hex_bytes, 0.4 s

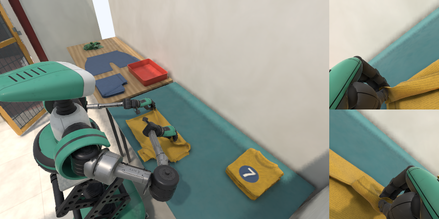R 17 846 694, 15 98 9, 83 -17 53, 0, tips 14 47 120, 17 60 126, 3 56 124, -12 52 121, -27 54 109. L -108 874 996, 37 89 25, -75 45 -49, 0, tips 13 -51 120, 18 -60 127, 3 -53 124, -12 -49 121, -28 -52 109. Base. Camera 1717, -1 66 75, 100 2 0

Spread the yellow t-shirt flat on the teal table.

7FC73194F7BA805801FFF8008008008008008008008008008008008008008008007FA8878688827FE806FFF8008008008008008008008008008008008007FF80C800800800800
